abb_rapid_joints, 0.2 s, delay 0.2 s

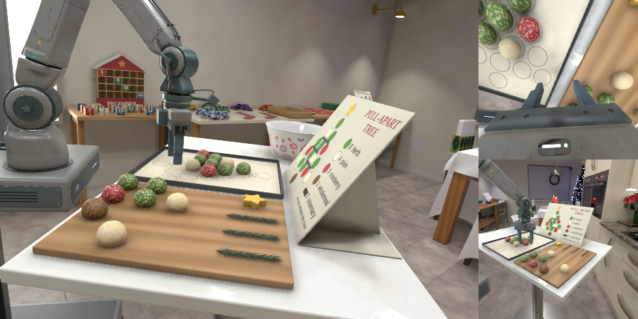R joints -6 15 -33 121 11 47 -44, 425 -157 81, 0 0 -100, 19 -98 0, 60. Torso joints 507. Base. Camera 412 -912 303, 22 93 -28, 97 -20 10
MoveAbsJ [-6.1,14.7,-33.1,121.4,10.7,46.9,-44.2], vmax, fine, tool0;
g_MoveTo 60.3;
Set_torso [507.5];
Set_base [0.0,0.0,0.0];

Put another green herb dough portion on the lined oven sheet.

MoveAbsJ [5.7,16.9,-36.9,119.3,13.1,47.8,-60.9], vmax, fine, tool0;
Set_torso [506.6];
